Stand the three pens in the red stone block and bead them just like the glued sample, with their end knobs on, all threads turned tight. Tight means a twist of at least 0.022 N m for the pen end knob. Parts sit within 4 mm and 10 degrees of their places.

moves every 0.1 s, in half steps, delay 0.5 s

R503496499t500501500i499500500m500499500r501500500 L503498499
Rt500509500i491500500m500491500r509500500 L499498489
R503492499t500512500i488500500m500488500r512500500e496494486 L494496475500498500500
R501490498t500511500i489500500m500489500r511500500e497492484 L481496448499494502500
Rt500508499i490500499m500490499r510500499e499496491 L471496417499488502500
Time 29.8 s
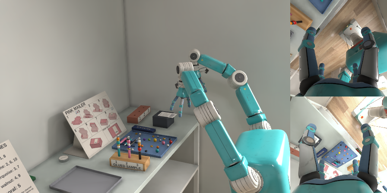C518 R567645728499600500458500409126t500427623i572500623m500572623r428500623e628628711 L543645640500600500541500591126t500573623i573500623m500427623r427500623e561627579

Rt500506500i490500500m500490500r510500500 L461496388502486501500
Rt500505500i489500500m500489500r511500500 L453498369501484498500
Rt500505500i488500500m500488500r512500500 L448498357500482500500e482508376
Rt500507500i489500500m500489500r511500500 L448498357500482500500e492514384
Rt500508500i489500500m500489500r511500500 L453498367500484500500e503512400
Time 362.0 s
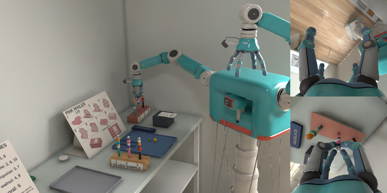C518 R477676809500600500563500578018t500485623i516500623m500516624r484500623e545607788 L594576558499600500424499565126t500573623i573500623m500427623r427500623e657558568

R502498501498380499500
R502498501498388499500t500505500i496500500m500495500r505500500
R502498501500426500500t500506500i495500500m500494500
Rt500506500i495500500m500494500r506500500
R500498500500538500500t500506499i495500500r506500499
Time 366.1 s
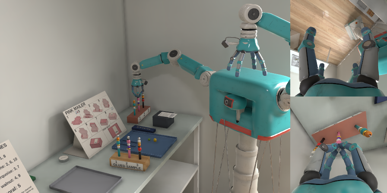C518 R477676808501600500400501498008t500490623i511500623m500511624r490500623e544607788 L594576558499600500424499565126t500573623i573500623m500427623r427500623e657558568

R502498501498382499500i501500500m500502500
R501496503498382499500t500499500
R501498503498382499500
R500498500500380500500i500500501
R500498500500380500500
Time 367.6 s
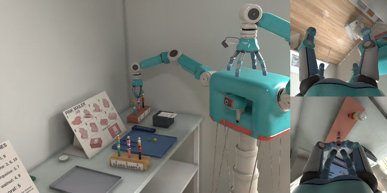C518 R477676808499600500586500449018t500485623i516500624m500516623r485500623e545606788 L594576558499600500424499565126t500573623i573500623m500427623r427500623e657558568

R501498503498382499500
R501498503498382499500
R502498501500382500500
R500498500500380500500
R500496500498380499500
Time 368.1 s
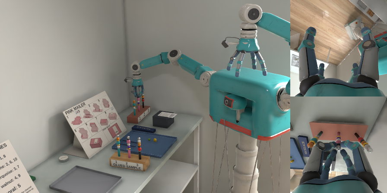C518 R477676808500600500585500553018t500485623i516500624m500515623r485500623e545607788 L594576558499600500424499565126t500573623i573500623m500427623r427500623e657558568

R502498501498382499500
R502498501500382500500
R502498501500388500500t500504500i495500500m500495500r504500500
R500498500498424499500t500505500i494500500r505500500
R500498500498472499500i494500499m500494499r505500500
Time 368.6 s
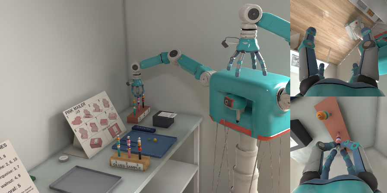C518 R477676809500600500491500600018t500485623i516500624m500515623r485500623e545607788 L594576558499600500424499565126t500573623i573500623m500427623r427500623e657558568

R500498500500538500500t500505500i493500499m500494499r505500500
R502498501502592501500t500502499i496500498m500496498r503500498
R502498501502616501500t500505497i491500495m500492495r508500495
R502498501500620500500t500508495i487500492m500487492r513500492
R500498500500620500500t500509495i486500492m500486492r514500492
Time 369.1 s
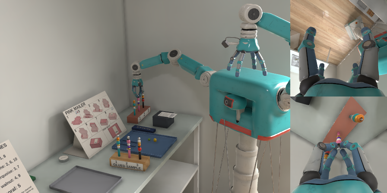C518 R477676809500600500412500548012t500487623i513500624m500513624r487500623e545607788 L594576558499600500424499565126t500573623i573500623m500427623r427500623e657558568

R500496500502620501500m500487493r513500493
R500496500502620501500
R502496501502620501500
R502498501500622500500
R502498501500622500500
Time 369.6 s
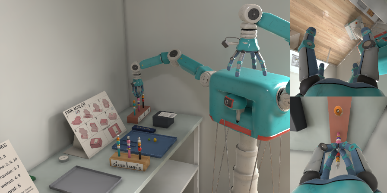C518 R477676808500600500469500595008t500489623i510500623m500511623r489500623e545607788 L594576558499600500424499565126t500573623i573500623m500427623r427500623e657558568

R502498501502620501500
R500498500502620501500
R500498500502620501500
R500498500500620500500
R502498501500620500500
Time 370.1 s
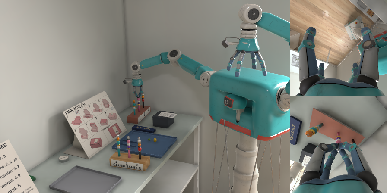C518 R477676808500600500572500569008t500489623i510500623m500510623r489500623e545607788 L594575558499600500424499565126t500573623i573500623m500427623r427500623e657558568

R502498501502620501500
R502496501502620501500
R500496500502620501500
R499498502500622500500
R500498500499622502500
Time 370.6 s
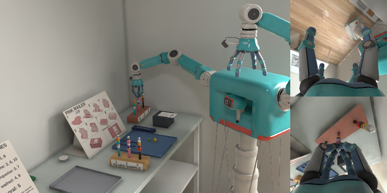C518 R477676808500600500594500466008t500489623i510500623m500510623r489500623e545607788 L594576558499600500424499565126t500573623i573500623m500427623r427500623e657558568

R502498501502620501500
R502496501502620501500
R500496500500620500500
R500498500500620500500
R500498500500620500500
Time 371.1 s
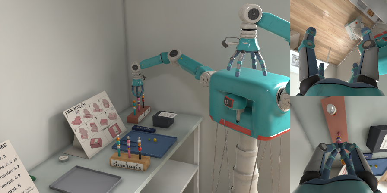C518 R477676809500600500510500401008t500489623i510500623m500510623r489500623e545607788 L594576558499600500424499565126t500573623i573500623m500427623r427500623e657558568

R502498501500612500500t500509495m499488494
R502498501500572500500
hold
hold
hold
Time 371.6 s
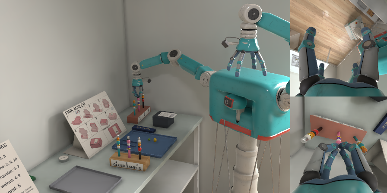C518 R477676808500600500415500447008t500489623i510500623m500510623r489500623e545607788 L594575558499600500424499565126t500573623i573500623m500427623r427500623e657558568

Rt500504498i493500497m500494497r507500497
R500498500500496500500t500500501i499500500m500499500r501500500
Rt500498500i501500500m500502500r499500500
R502498501500488500500t500497500i503500500m500503500r497500500
R502498501500448500500t500497499i503500499m500503499r497500499
R501498503500406500500
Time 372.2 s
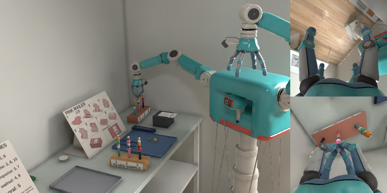C518 R477676808500600500400500498008t500490623i510500623m500511623r489500623e545607788 L594576558499600500424499565126t500573623i573500623m500427623r427500623e657558568

R499498502500386500500i503500500m500502500
R500498500500382500500i502500500
R502498501498380499500t500499500
R502496501498380499500r499500501
R500496500498382499500
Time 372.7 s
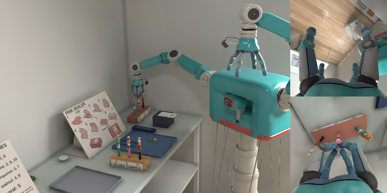C518 R477676808500600500402500480014t500486623i513500623m500513623r487500623e545607788 L594576558499600500424499565126t500573623i573500623m500427623r427500623e657558568

R500498500500382500500
R502498501499382502500
R502498501498382499500
R502496501498382499500
R500498500500382500500
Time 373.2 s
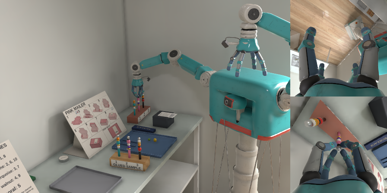C518 R477676809500600500472500404017t500485623i515500623m500515623r485500623e545607788 L594576558499600500424499565126t500573623i573500623m500427623r427500623e657558568

R500498500500382500500
R500496500498380499500
R502498501498380499500
R502498501499382502500
R502498501499382502500
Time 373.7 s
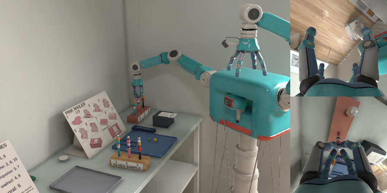C518 R477676808500600500572500431017t500484623i515500623m500515623r484500623e545607788 L594576558499600500424499565126t500573623i573500623m500427623r427500623e657558568

R500496500498382499500
R499498502498382499500
R499498502500382500500
R502498501500382500500
R503498499500380500500
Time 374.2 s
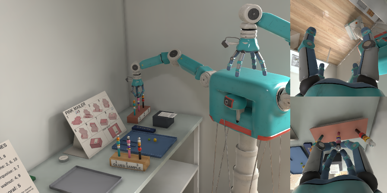C518 R477676808500600500594500534017t500484623i516500623m500515623r484500623e545607788 L594575558499600500424499565126t500573623i573500623m500427623r427500623e657558568

R502498501498380499500
R499498502498382499500
R500498500500382500500
R502498501500388500500t500503500i496500500m500496500r505500500
R502496501500424500500t500504500i495500500r506500500
